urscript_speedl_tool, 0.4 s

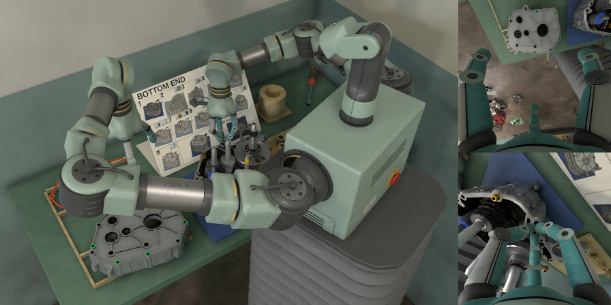R -16 1144 1230, 3 97 -22, 70 14 70, 5, tips 0 -9 146, 9 5 147, -10 6 147. L -242 893 891, 0 100 0, 65 0 76, 142, tips 0 82 147, 71 -41 147, -71 -41 147. Base. Camera 1295, 0 70 71, 100 0 0

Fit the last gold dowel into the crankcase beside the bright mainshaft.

speedl(in_tool([0.000, -0.001, 0.008, -0.09, 0.06, 0.01]), a=5) # right
rq_move(255) # right
set_thumb([0.000, 0.000, 0.000]) # right
set_index([0.000, 0.000, 0.000]) # right
set_middle([0.000, 0.000, 0.000]) # right
speedl(in_tool([0.000, 0.000, 0.000, 0.00, 0.00, 0.00]), a=5) # left
rq_move(0) # left
set_thumb([0.000, 0.000, 0.000]) # left
set_index([0.000, 0.000, 0.000]) # left
set_middle([0.000, 0.000, 0.000]) # left
set_base([0.000, 0.000, 0.000])
